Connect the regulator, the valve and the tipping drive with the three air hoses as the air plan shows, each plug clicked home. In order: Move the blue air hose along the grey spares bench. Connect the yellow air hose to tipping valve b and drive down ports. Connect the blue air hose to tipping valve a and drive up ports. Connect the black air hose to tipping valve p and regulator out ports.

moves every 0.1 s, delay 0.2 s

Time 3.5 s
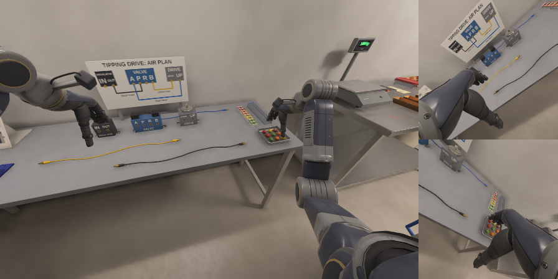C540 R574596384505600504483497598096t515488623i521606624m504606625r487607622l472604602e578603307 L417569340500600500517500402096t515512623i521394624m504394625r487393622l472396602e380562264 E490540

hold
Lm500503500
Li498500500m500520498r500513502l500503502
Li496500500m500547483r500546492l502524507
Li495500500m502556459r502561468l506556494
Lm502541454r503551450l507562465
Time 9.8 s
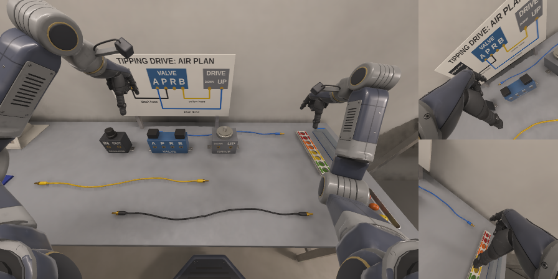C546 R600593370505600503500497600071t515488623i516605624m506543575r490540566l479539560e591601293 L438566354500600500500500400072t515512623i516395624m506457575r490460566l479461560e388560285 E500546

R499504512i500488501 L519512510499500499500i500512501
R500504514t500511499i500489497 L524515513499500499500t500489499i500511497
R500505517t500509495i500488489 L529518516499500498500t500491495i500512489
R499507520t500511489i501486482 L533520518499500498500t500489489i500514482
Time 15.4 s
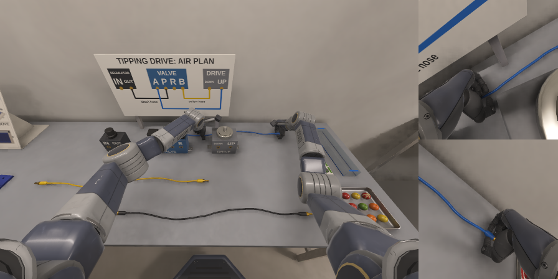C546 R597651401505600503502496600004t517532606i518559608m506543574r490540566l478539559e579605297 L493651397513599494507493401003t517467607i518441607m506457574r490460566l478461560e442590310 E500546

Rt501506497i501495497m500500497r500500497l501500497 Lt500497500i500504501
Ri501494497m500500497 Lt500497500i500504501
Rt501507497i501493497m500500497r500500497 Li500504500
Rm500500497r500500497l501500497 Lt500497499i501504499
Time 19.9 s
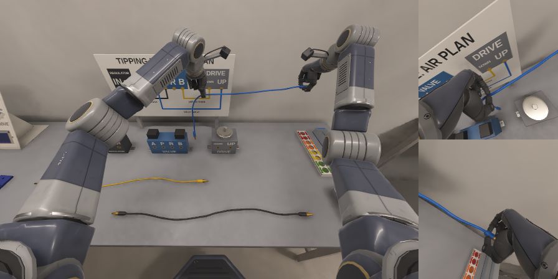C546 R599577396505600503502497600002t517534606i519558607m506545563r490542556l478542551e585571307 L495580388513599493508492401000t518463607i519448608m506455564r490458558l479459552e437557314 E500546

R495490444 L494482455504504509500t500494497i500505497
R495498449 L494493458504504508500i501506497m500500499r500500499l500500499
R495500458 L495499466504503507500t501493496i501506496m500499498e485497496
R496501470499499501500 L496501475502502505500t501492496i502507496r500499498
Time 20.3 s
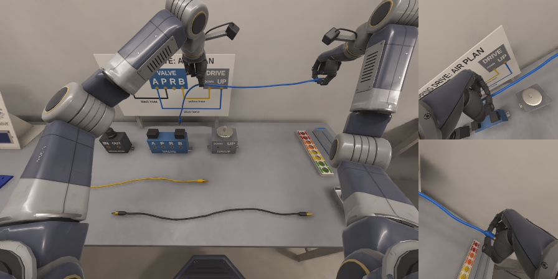C546 R598564377505600504501496600002t517534606i519558607m506545563r490542556l478542551e590575304 L494565374503600499504498400000t517463607i519448608m506456565r490458558l479459553e432549312 E500546

R497501480 L497501483501502503500t501491495i502508495
R499501490 Lm500500499l500499499
L499500497t499493496i498505497
Lt498494497i495503498
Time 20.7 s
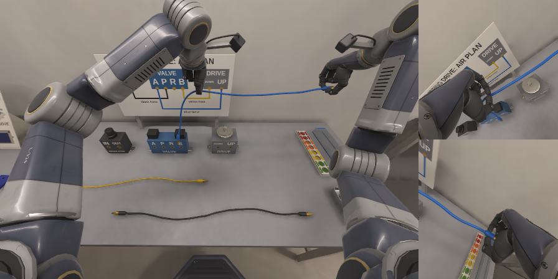C546 R597564363505600504501496600002t517534606i519558607m506545563r490542556l478542551e593582301 L492565363495600503500503400000t519463607i522448608m506455563r490457556l478459552e427548311 E500546

Lm500500501r500501501l501501501
L499499499m500500502
hold
Ll500500501
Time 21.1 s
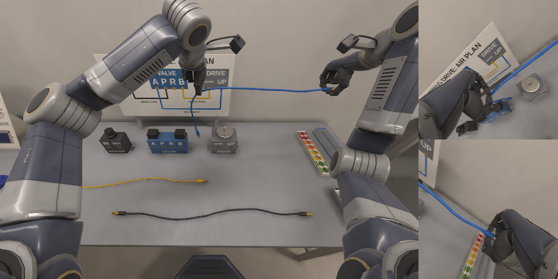C546 R597565363504600503500497600002t517534606i519558607m506545563r490542556l478542551e593582301 L492565363495600503499503400000t517463607i519448608m506455563r490457556l478458551e427548311 E500546

Lr500500501
hold
B496503500
B487511500
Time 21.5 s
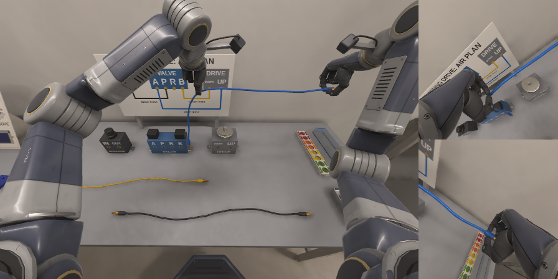C546 R597565363504600503500497600002t517534606i519558607m506545563r490542556l478542551e593582301 L492565363495600503499503400000t517463607i519448608m506455564r490458557l478459552e427548311 E500546

B476522499
B466530498
B460535499
Rt502507497i501493497r500501499 B460535499
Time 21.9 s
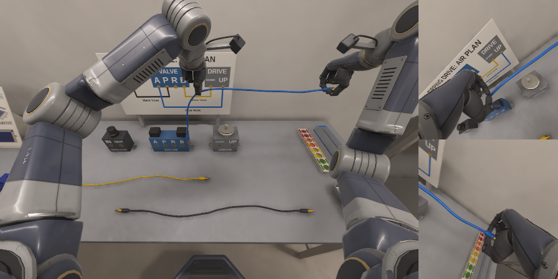C546 R596566362504600502500498600002t517534606i519558607m506545563r490542556l478542551e591582299 L491565362494600503499502400000t517463607i519448608m506455565r490458558l478459553e425548308 E500546

B465531499
B474523499
R504504504499500500500 B486513499
hold
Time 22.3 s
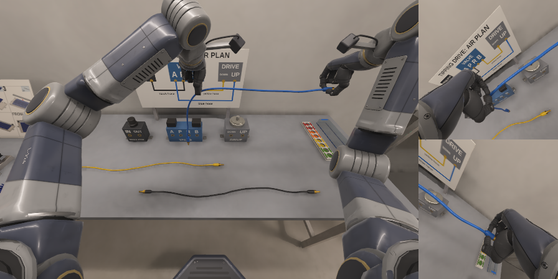C546 R597564363505600504500496600002t518534606i518558607m506545563r490543556l478542551e594582303 L492564363495600504499504400000t517463607i519448608m506455565r490458558l478459553e429548312 E500546

hold
hold
hold
hold
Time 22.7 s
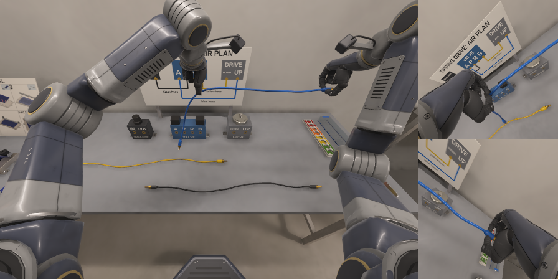C546 R597565363505600503500497600002t518534606i518558607m506545563r490543556l478542551e593582301 L492565364495600503499503400000t517463607i519448608m506455565r490458558l478459553e428548311 E500546

hold
hold
hold
hold
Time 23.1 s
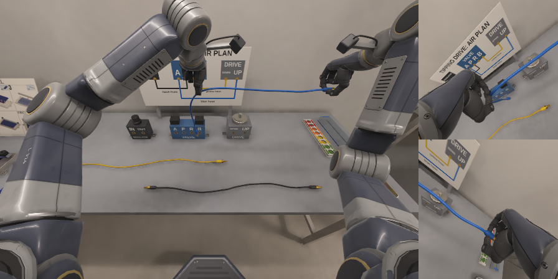C546 R597564362505600503500497600002t518534606i518558607m506545563r490543556l478542551e593582301 L492564363495600503499503400000t517463607i519448608m506455565r490458558l478459553e427548311 E500546

hold
hold
hold
R489502500 L489503500
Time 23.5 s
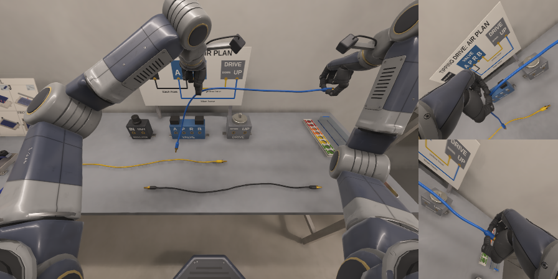C546 R597565362505600503500497600002t518534606i518558607m506545563r490543556l478542551e593582301 L492565363495600503499503400000t517463607i519448608m506455565r490458558l478459553e427548310 E500546

R478507502 L478507502
R465512504 L465512504
R455515505 L455516504
R447519506 L448519505e460517483
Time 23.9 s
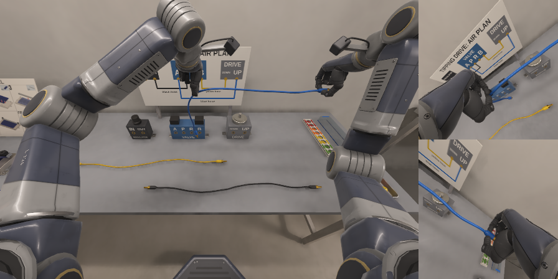C546 R593566363505600503500497600002t518534606i518558607m506545563r490543556l478542551e590584302 L488566363495600503499503400000t517463607i519448608m506455565r490458558l478459553e423550310 E500546

R446523507 L446523505500499500500
R455534506500500498500 L455534505500499502500
R469546505500499496500 L470546505500500503500
R494552504500499496500 L494552504500500505500e494525495
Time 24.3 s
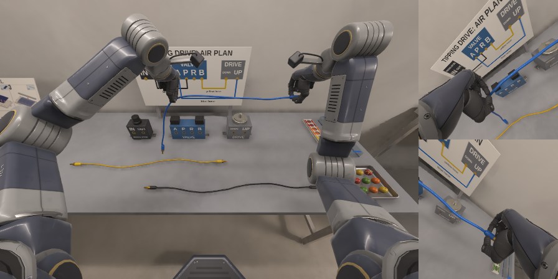C546 R572575366505600503500497600002t518534606i518558607m506545563r490543556l478542551e581591304 L467575366495600503500503400000t517463607i519448608m506455565r490458558l478459553e407558303 E500546

R515553502500500495500 L515553502500499506500e507521504
R527551499501501495500 L528550499500500506500t501494496i501505497e518519511
R530549499501500495500 L531548498500500506500t501495497i501504498r499500499l500500499e523519513
R530546499500500495500 L530546499501500505500e525516513
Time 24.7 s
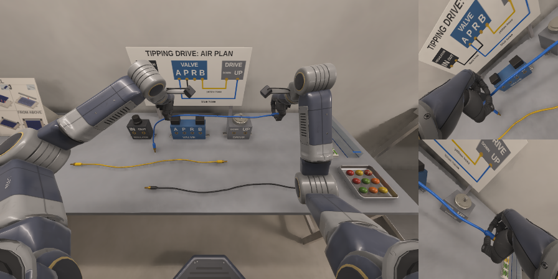C546 R568597368512599502500498600002t518534606i518558607m506545563r490543556l478542551e578607296 L462597368489599503501503400000t517463608i519448608m506455565r490458558l478459553e404569300 E500546

R529546499500500495500 L529547499501500505500l501500500e527517512
R528546499500500494500 L528547499500499505500t501494496i501505497e529518511
R529547499500500494500 L529547499500499505500t501493496i501506497m500500499e532518510
R529547498501500495500t500507497 L529546499500500505500t501492495i501506496r500499499l500500499e534517509
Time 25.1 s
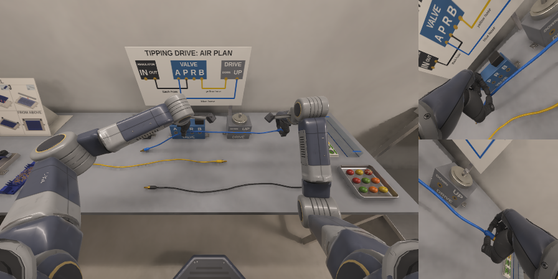C546 R580617369519598503500497600002t518534606i518558607m506545563r490543556l478542551e579618284 L475618368480598503500503400000t518463607i519448608m506455565r489458557l478459552e414577306 E500546

R528545498501500495500 L529544499500500505500t501491495i501507496e535517507
R524539499500500496500 L525539499501500504500i501508495m500500499e532516504
R521532499500501497500 L521533499t501490494l500499499e527514502
R515523499 L514524499r500500499
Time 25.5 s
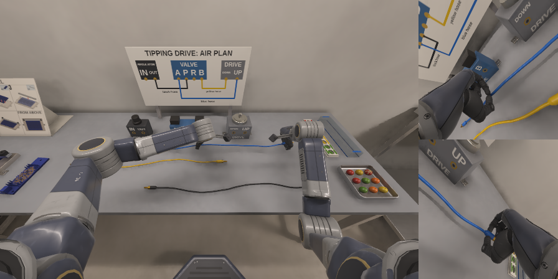C546 R593638368527596503499497600002t518534606i518558607m506545563r490543556l478542551e578626273 L487638368473596502501502400000t518463607i520448608m506455564r490457557l478459552e428584310 E500546

R509516499t500505498i501495498 L509516498500500500500
R504507499t500502499i500498499 L504507499t500495496i500503497m500500502r500501502l500501501
Rt500499500i500501500 Lt499503499i498493499m500501507r500502506l501502505
Rt500498500i500502500 Lt499510499i497486500m500500508l501503506
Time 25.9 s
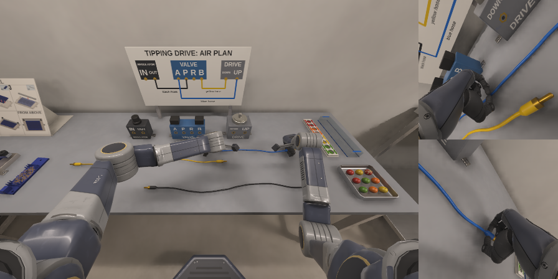C546 R600649369530595502500497600002t517534606i518558608m506545563r490543556l478542551e578628269 L494649368471596502501503400000t518463607i521448608m506455563r490457556l478458551e437589310 E500546

Rt500496500i500503499 Lt499511500i497485500m500500506r500501507l501502507
Rt500495500i499504500 Lm500500505
Rt500493500i499508500m500499505r500498504l500498504 Li499496500r500501503l500500502
Rt500496500i499506500m500499506r500499503l500499503 Lr500500502l500500501
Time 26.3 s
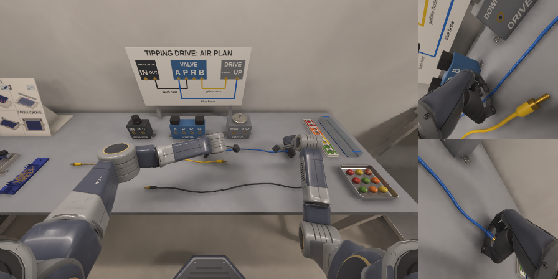C546 R601650368530595502500497600006t517532606i518560608m506545563r490543556l478542551e578628269 L495650368471596502501503400010t517471606i518436608m506456571r490459562l478461557e437589310 E500546

Rm500500506r500498507l501498506
Ri500501500m500500506r500499504l500499503 Lr500500501
Rm500500505
Rm500499504r500500502l500500502
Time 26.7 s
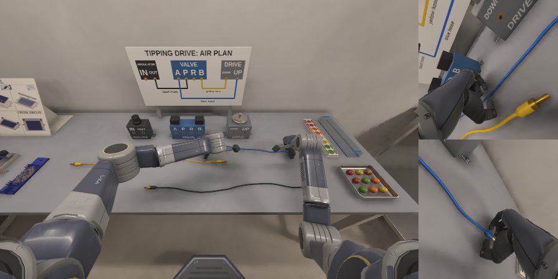C546 R601650368530595503500497600014t517526606i517567607m506544568r490541559l478540554e578628269 L495650368471596502501503400015t517474606i517432607m506456574r490460566l478461559e437589310 E500546

Rr500500502
Rm500500501
Rm500500501r500500502l500500502
R499498499r500500502 L498499498
R496495498501500498500 L492494498500500502500
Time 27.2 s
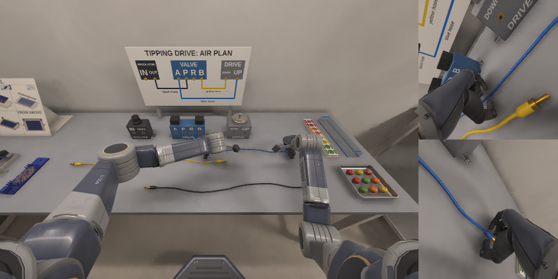C546 R601650368530595502500497600014t517526606i517567608m506543573r490540564l478539558e578628269 L495650368471596502501503400015t517474606i517432607m506456574r490460566l478461559e437589310 E500546

R493491498501499497500l501500501 L484489497500500504500
R489488497500499496500 L479486496500500505500
R487486497499500495500 L477485496499500505500
R486486497499500495500 L475484496499500505500e485489500
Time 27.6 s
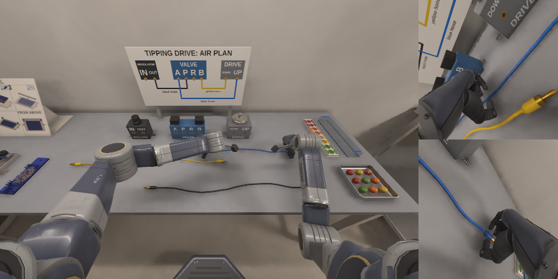C546 R599648368532595503499497600014t517526606i517567608m506543574r490540566l478539559e577628269 L491648368468595503501503400015t517474606i517432607m506456574r490460566l478461559e435588310 E500546

R485485497500499495500 L471485496499500506500e482488499
R479487496500499494500 L460490494499499506500e473492494
R473490494499500494500 L449494492499499505500e463495488
R466494493499500494500 L442497491500500505500e457497482
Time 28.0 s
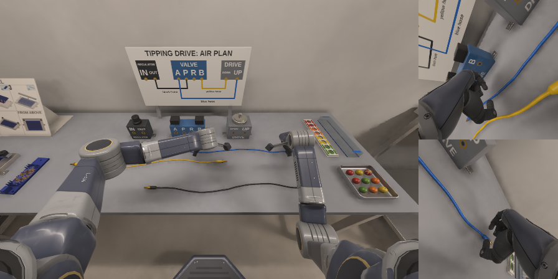C546 R594643367538592503499497600014t517526606i517568608m506543574r490540566l479539560e576628270 L480641366460592502500502400015t517474606i517432607m506456574r490460566l478461559e427584309 E500546

R461497492500500494500 L439499491500500505500e457495479
R459499491500499495500 L438499491499500505500e458495475
R459499492499499495500 L438499491499500505500e461493473
R459500492499500494500 L438500491499499505500e463490471
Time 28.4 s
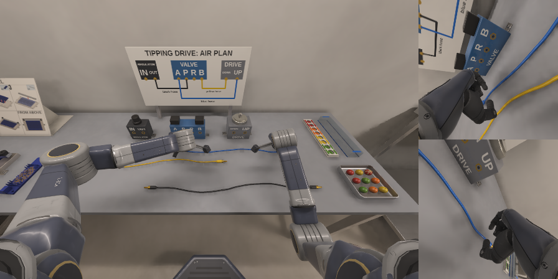C546 R581640365547588503498498600014t517526606i517567608m506543574r490540566l479539560e572630270 L456640363453588501501502400015t517474606i517432607m506456574r490460566l478461559e410582302 E500546

R459500492499500494500 L438500491499499506500e467491470
R459500492500499495500 L438499491500500506500e470491468
R460500492500499495500 L439499491500500505500e472491466
R460500491499500494500 L439499490499499505500e476490467
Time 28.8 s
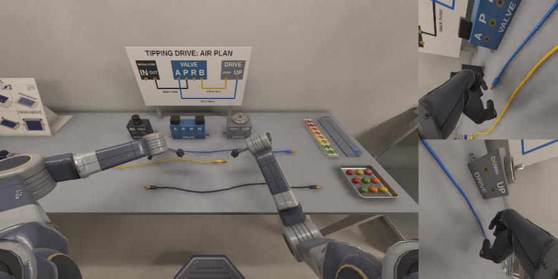C546 R563640362554584502497499600014t517526606i517568608m506543574r490540566l479539560e568630272 L429640360447585499501500400015t517474606i517432607m506456574r490460566l478461559e393578289 E500546

R460499492499500494500 L439499491499499505500e479491467
R460499492500499495500 L439499491500500505500e482489468
R460500492499499495500 L439499491500500505500e485491469
R461500492499500495500 L439499491500500505500e488490472
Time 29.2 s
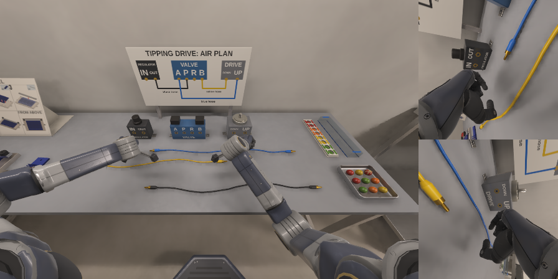C546 R546639359561579502496500600014t517526606i517568608m506543574r490540566l479539560e562629277 L402640356440580498502499400015t517474606i517432607m506456574r490460566l478461559e382574274 E500546

R463500492500500495500 L439499491499500505500
R467500493500499495500 L440499491500499505500
R472499494500499496500 L442499491500499505500e495495482
R477499494499500497500 L449499491500500505500e497495488
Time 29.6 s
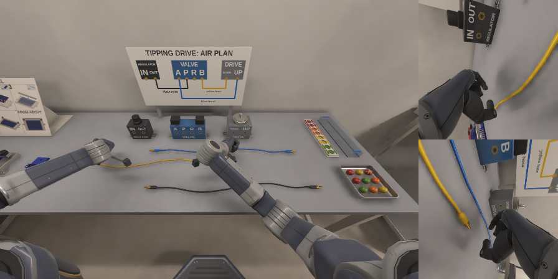C546 R529639355567574502496501600014t517526606i517568608m506543574r490540566l479539560e554625283 L375639353434576498502498400015t517474606i517432607m506456574r490460566l478461559e377570261 E500546

R481500495499500498500 L458497493500500504500e498497492
R486500496500500499500 L470499495500500503500e499499496
R491500498500500499500 L479499496
R496499499 L490498498
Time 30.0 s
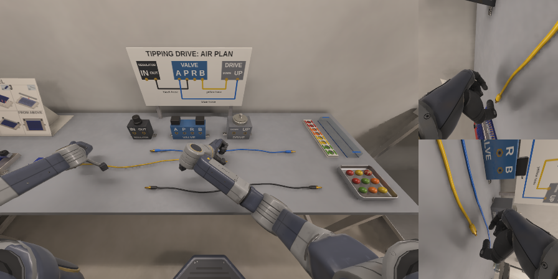C546 R518639353571570502495502600014t517526606i517568608m506543574r490540566l479539560e547622287 L352640349430571497503498400015t517474606i517432607m506456574r490460566l478461559e375568255 E500546

hold
hold
hold
hold
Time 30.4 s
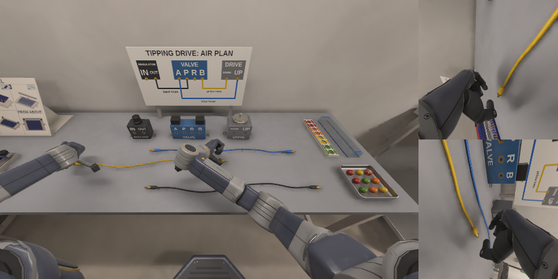C546 R515639353572569502495502600014t517526606i517568608m506543574r490540566l479539560e545621288 L346639349429570497503498400015t517474606i517432607m506456574r490460566l478461559e375567254 E500546

hold
R502500499 L502499499
L503499499
R502500499
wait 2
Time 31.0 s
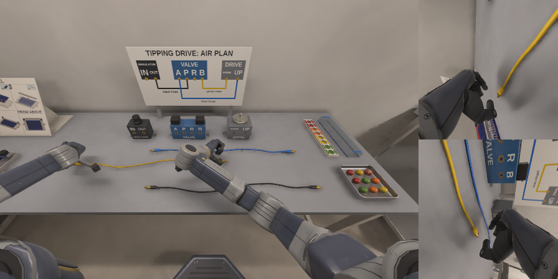C546 R516639353572569502495502600014t517526606i517568608m506543574r490540566l479539560e545621287 L346639349429570497503498400015t517474606i517432607m506456574r490460566l478461559e375567254 E500546

hold
R501509500500501500500 L500508499
R500518500500502500500 L500517500
R500521500 L501521500500501501500
R500519499501501501500 L501519500
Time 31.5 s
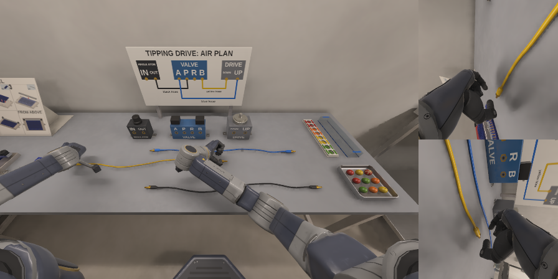C546 R516642353572569501496502600014t517526606i517568608m506543574r490540566l479539560e545622287 L346642349429570497503498400015t517474606i517432607m506456574r490460566l478461559e375569254 E500546

R501515499 L501514499
R501510499 L501509499
R501505499500500500500
hold
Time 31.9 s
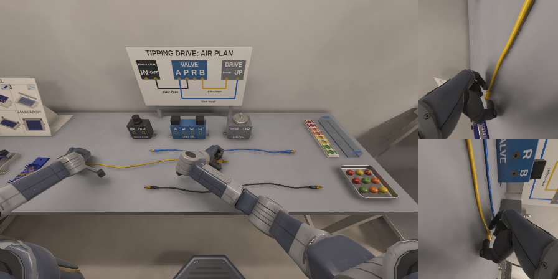C546 R515649353572570501498501600014t517526606i517567607m506543574r490540566l479539560e545623285 L346649349428569497502498400015t517474606i517432607m506456574r490460566l478461559e376575255 E500546

Ri500500501 L501503499
Rt501504501i500497501 Lt501496500i501504500
Ri501496501 Lt501495500
hold
Rt501503500i501495500 Li501504500
